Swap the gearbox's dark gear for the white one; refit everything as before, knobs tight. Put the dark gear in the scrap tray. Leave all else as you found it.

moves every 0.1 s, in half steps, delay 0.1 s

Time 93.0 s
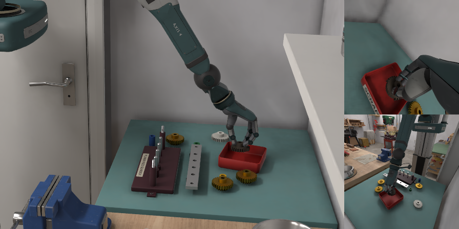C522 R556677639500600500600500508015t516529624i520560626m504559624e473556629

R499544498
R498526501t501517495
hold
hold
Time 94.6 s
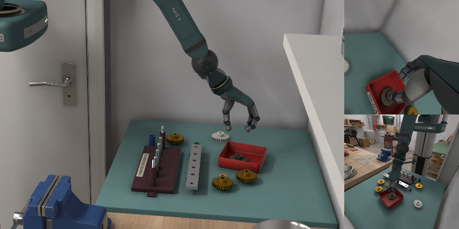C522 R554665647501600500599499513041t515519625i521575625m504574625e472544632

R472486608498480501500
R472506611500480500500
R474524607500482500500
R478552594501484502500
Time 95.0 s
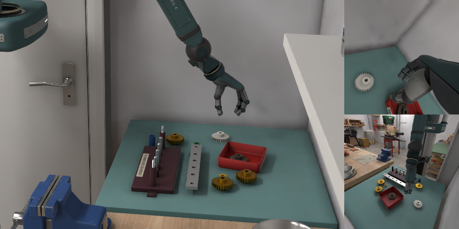C522 R548663669500600500596500526040t515519625i521574625m504574625e469540642

R481576575500488500500
R487580546502494499500
R494568522502498499500
R497538506
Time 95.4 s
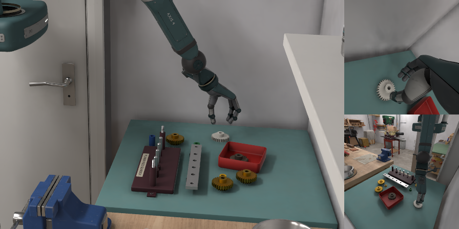C522 R545677682500600500594500533040t515519625i521574625m504574625e468553650

hold
R501500502
R500500500
R500502500t500494500i500506500m500506500
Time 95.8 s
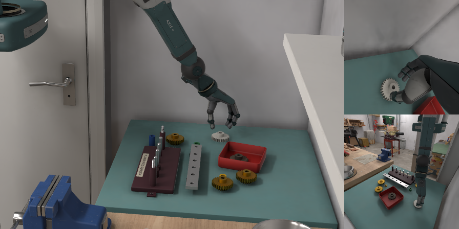C522 R545681682500600500594500533040t515519625i521574625m504574625e468559651

R500510500t500487500i500513500m500513500
R500522500
R500530500
R502534499
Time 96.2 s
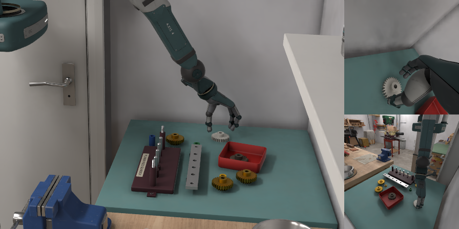C522 R545684683500600500594500533063t515508625i521586625m504586625e468561651

R500532500
R500526500
R500516500
hold
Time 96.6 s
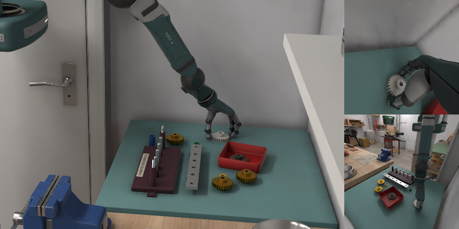C522 R545690683500600500594500533066t515506625i521587625m504587625e467568651

hold
Rt500504500i500494500m500495500
hold
R500500500i500495500
Rt500504500i500495500m500495500
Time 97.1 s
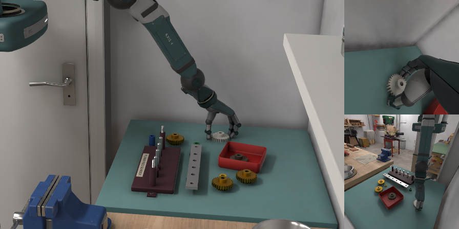C522 R545690683500600500594500533061t515507625i521582625m504584625e467569650

Rt500504500i500495500m500495500
Rt500504500i500495500m500495500
Rt500504500i500495500m500495500
Rt500499500i500499500m500495500
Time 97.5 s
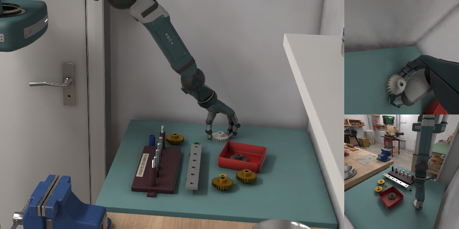C522 R545690683500600500594500533052t515511625i521577625m504578625e467569650

Rt500501500m500501500
Rt500506500i500497500m500500499
Rt501512499i500494499m500499499
Rt501514498i500492498m500496499
Ri500492499
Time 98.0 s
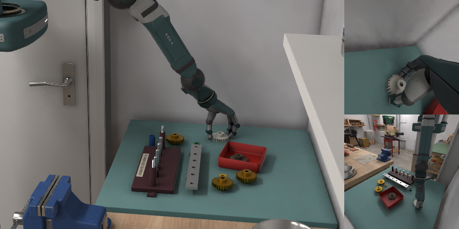C522 R545690683500600500594500533049t515512625i521576625m504577625e467569650

Rt501513499i500490499m500494500
hold
hold
hold
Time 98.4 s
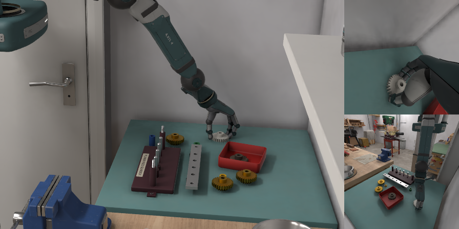C522 R545690683500600500594500533048t515512624i521575625m504575625e467569650

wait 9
R499498498
R499486498
R500466500
R495436496
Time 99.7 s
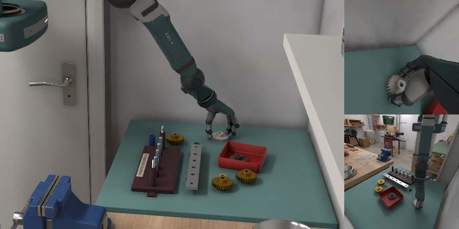C522 R545689682500600500594500533048t515512625i521575625m504575626e467568650

R486414487
R467410471500502500500
R447422452500504500500
R431446436501508502500
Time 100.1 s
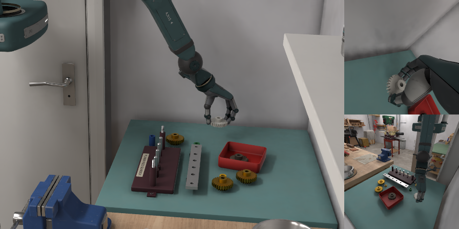C522 R542673680501600500594499533048t515512625i521575625m504575626e468548650

R421470428499508503500
R417488423499510503500
R415496420498510501500
R413500421498510501500
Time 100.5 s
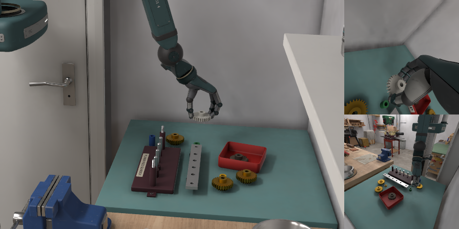C522 R526665665501600500596499527048t515512625i521575625m504575626e467531645

R415502420498512501500
R416502422501514502500
R417504423501514502500
R430506434500512500500
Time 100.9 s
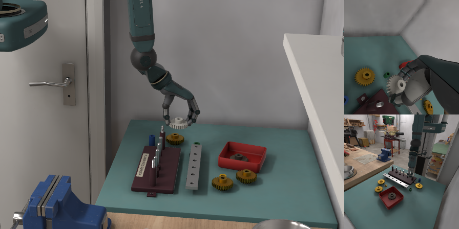C522 R508665649501600500598499519048t515512625i521575625m504575626e467526637

R448510449498510501500
R471508470
hold
hold
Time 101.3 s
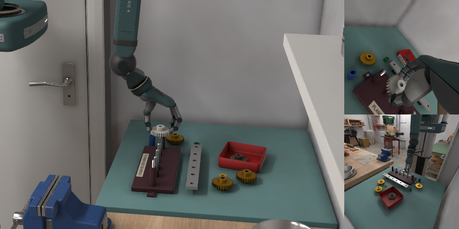C522 R496667639500600500599500512048t515512625i521575625m504575626e468526632

hold
hold
R502508499
R504516500
R504518500
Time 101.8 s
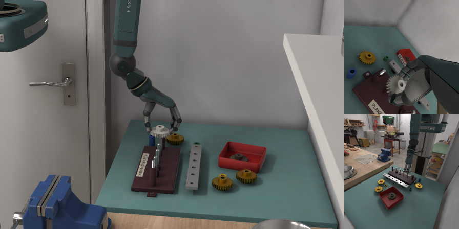C522 R496667638500600500599500512048t515512625i521575625m504575626e468527631

R503516501
R500512500
R500510500
R500508500
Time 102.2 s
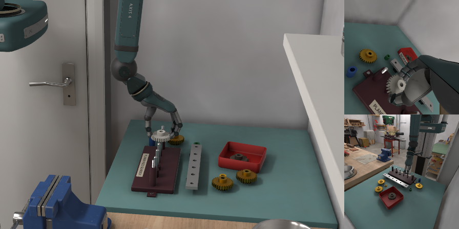C522 R497671639500600500599500512048t515512625i521575625m504575626e469530632

hold
hold
hold
R500518500
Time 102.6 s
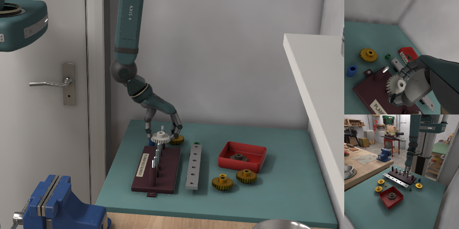C522 R497672639500600500599500512048t515512625i521575625m504575626e469531632

R500538500t501515498i499492498m501495498
R500550500
R500548500
R500544500
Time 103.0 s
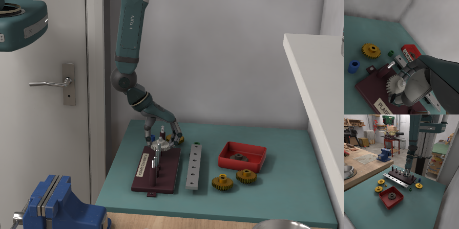C522 R497680639500600500599500512047t515512624i521574625m504575625e471538632

R500536500
R500520500
R499506498
hold
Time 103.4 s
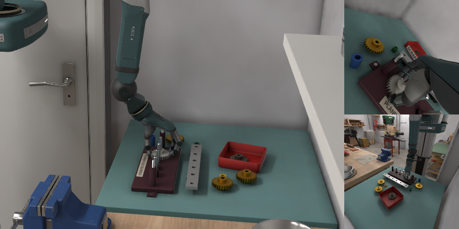C522 R497686639500600500599500512048t515512624i521575625m504575625e472545632

hold
R500500500t500511499i499494499m500496499
Rt500504500i500498500m500499500
Rt500499500i500501500m500501500
R500494500t500497500i500503500m500503500
R500472500t500495500i500505500m500505500
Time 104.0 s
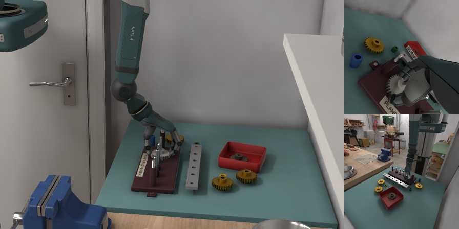C522 R497686639500600500599500512050t515511624i521576625m504576625e472545632

R502446503t500492500i500511500m500511500
R509430527500494500500t500496500i500509500m500509500
R518430555500488500500t500499500
R526452582500482500500t500502500
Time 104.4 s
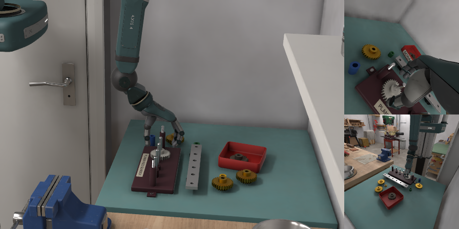C522 R498676641500600500599500513066t515505624i521586625m504586625e470535633

R532480599500478500500
R534506607500478500500
R531524602500480500500
R521544576500486500500
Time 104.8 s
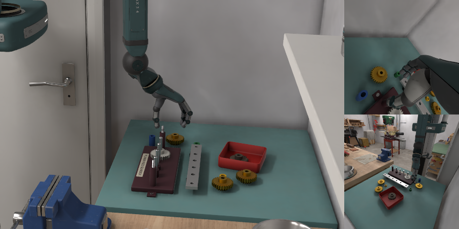C522 R504671659500600500596500528066t515506624i521587625m504587625e466531645

R513554546500492500500
R505540520
hold
hold
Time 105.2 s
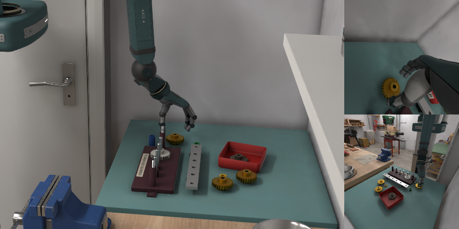C522 R507680670500600500594500535066t515506624i521587625m504587625e467540651

R498500501
R500500500500500500500
hold
R500500500
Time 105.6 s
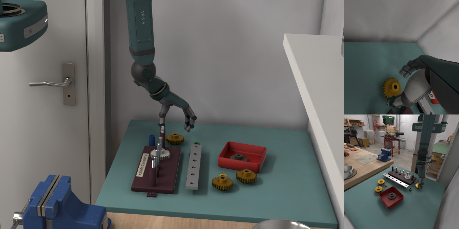C522 R507680671500600500594500535066t515506624i521587625m504587625e466541651

hold
R500510500t500505500i500494500m500495500
R499528498
R499538498i500494500m500495500
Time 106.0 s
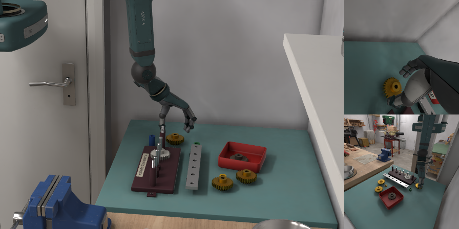C522 R507682671500600500594500535061t515509625i521584625m504585625e467541652

R499540498t500504500i500495500m500495500
R502528499t500504500i500495500m500495500
R501514497t500504500i500495500m500495500
R499504498t500499500i500501500m500495500
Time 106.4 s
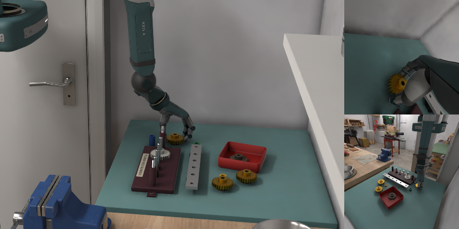C522 R507689671500600500594500535050t515513625i521578625m504578625e467549652

Rt500501500i500499500m500501500
Rt500507500i500496500m500499500
Rt500514498i500492499m500497499
Rt501517498i500490499m500495499
Rt501515498
Rt501516498i499489499m500493499
hold
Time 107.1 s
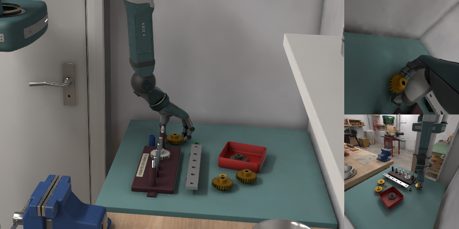C522 R507689670500600500594500535047t515515624i521577625m504577625e467549652

hold
Rt501517497
R500490500
R500476500
R499452498
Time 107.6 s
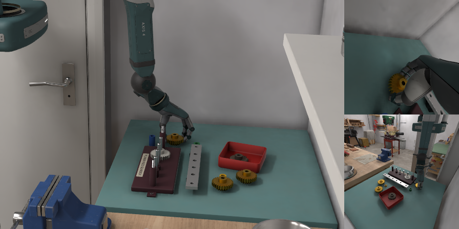C522 R507688670500600500594500535047t516515624i521576626m504577625e467549652

R500424496
R494406482500504500500
R491402464500508500500
R483416443500512500500
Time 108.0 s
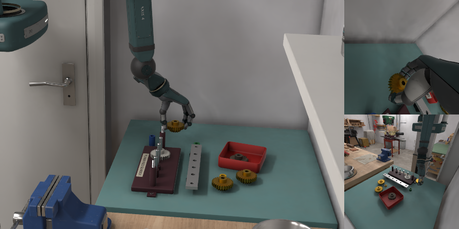C522 R507674669500600500594500534047t516515624i521576626m504577626e466535650

R479436420500516500500
R475460404500520500500
R472482396498522501500
R470498392498524501500
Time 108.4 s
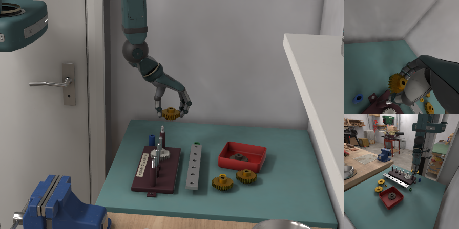C522 R503660654501600500597499523047t516515624i521576626m504577626e464521641

R470508392498526501500
R474520407500522500500
R480530429498516501500
R488528456498510501500
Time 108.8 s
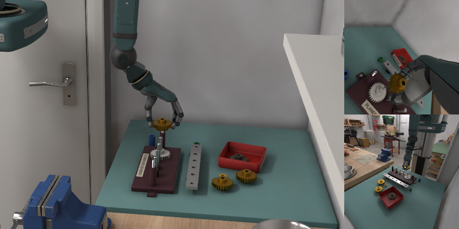C522 R497662633500600500600500506047t516515624i521576626m504577626e466521627

R497514479
hold
hold
hold
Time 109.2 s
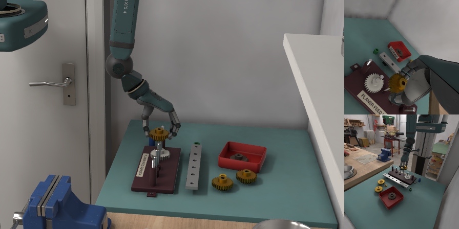C522 R495666628500600500600500502047t516515624i521576626m504577626e468525623

hold
R501510502
R501520502
R501522502
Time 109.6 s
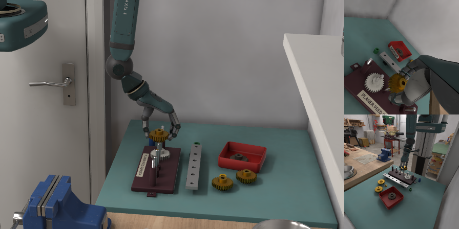C522 R495668628500600500600500502047t516515624i521576626m504577626e468526623

R500516500
R500508500
R500502500
Rt500516498i500489498
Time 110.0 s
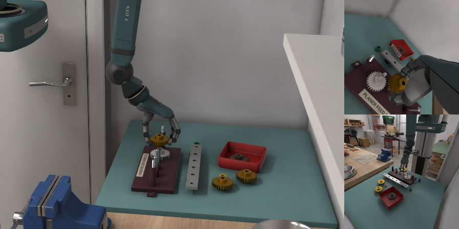C522 R495671628500600500600500502047t516515624i521576626m504577626e469530623

hold
R499502498
R499518498
R500536500
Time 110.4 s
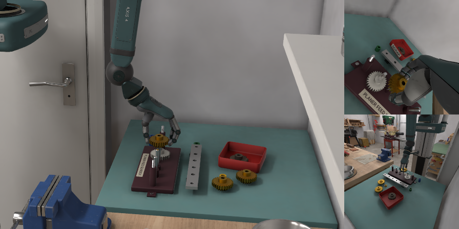C522 R495671628500600500600500502047t515515624i521576626m504577626e469530623

R500546500
R500546500
R499540498
R497534499
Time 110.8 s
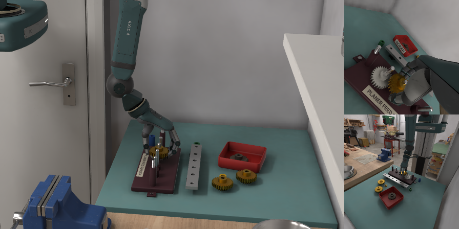C522 R495681628500600500600500502047t515514625i521576626m504577626e471539624

R498520501
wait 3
R500500500t501513499i499492499m500496499
Rt500504500i500497500m500499500
Rt500499500i500501500m500501500
Rt500497500i500503500m500503500
Rt500495500i500505500m500505500
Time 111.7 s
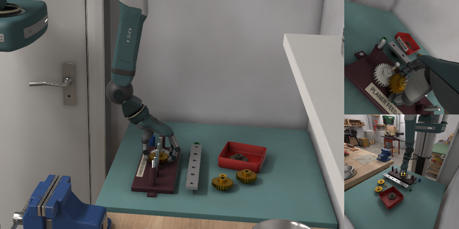C522 R495685628500600500600500502049t515513625i521577626m504577626e472544624

Rt500491500i500511500m500510500
Rt500494500i500509500m500508500
Rt500498500i500505500
hold
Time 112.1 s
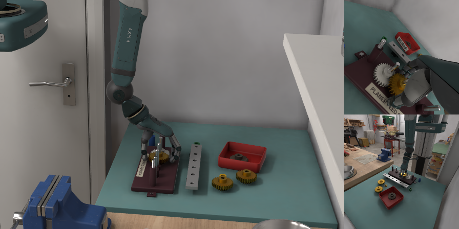C522 R495685628500600500600500502066t515506625i521587626m504586626e472544624

R500498500
R500492500
R499464498
R502436496
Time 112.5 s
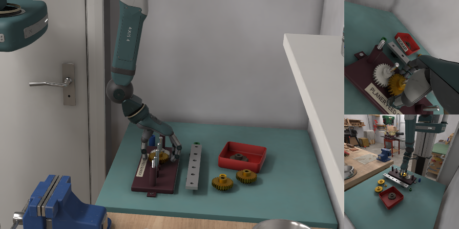C522 R495683628500600500600500502067t515506625i521588626m504588626e472543624

R523426484500504500500
R548432470500508500500
R571452455500512500500
R584474445500512500500
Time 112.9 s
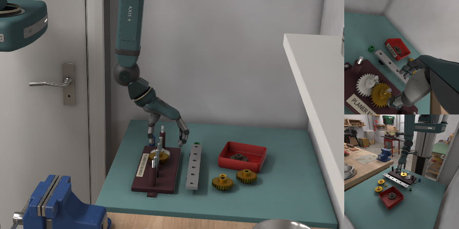C522 R502669623500600500600500498067t515506625i521588626m504588626e469530621

R591490441500512500500
R590496439500512500500
R589502437500512500500
R590508439500510500500
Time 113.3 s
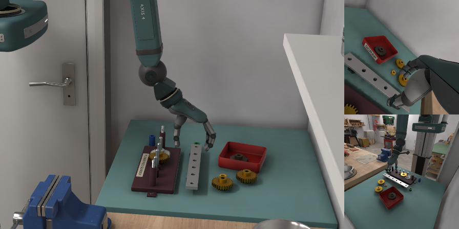C522 R521667611500600500599500489067t515506625i521588626m504588626e469529614

R584524442499508498500
R576540447499506498500
R552556463499504498500
R529558479
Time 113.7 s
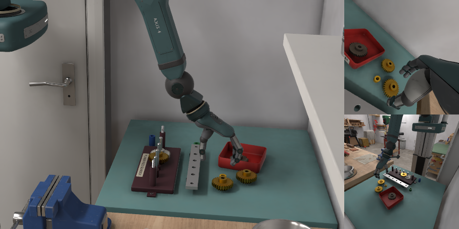C522 R538673600500600500599500483067t515506625i521588626m504588626e470539608

R511540491499502498500
R501516497
hold
R498500501500500500500
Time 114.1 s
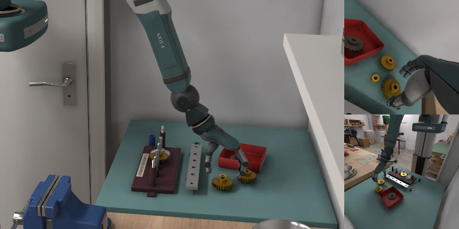C522 R540680598500600500598500482067t515506625i521588626m504588626e471549607

R500500500
hold
R500504500t500503500i500497500m500495500
R500518500
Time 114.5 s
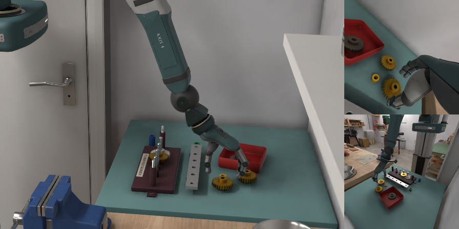C522 R540680598500600500598500482067t515506625i521588626m504588626e471549607

R499534498m500495500
R499540498t500503500i500497500m500495500
R499536498i500497500m500495500
R500522500t500503500i500496500m500495500
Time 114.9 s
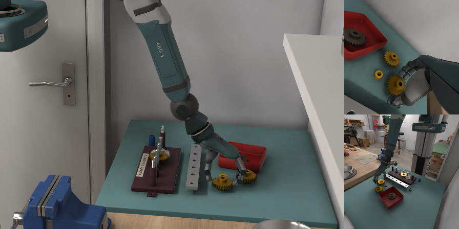C522 R540687598500600500598500482058t515510625i521584626m504581626e471555607

Rt500503500i500496500m500494500
Rt500503500i500496500m500500499
Rt500504500i500495500
Rt500499500i500494500m500501500
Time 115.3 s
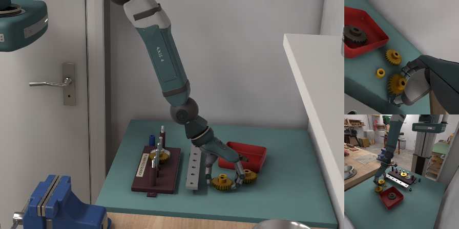C522 R540689598500600500598500482051t515512625i521579626m504578625e471558607

Rt500500499i500498499
Rt501507499i500496499m500498500
Rt501514499i500493499m500496499
Rt501517498i499490499m501495499
hold
Rt501517498i499488498m500493499
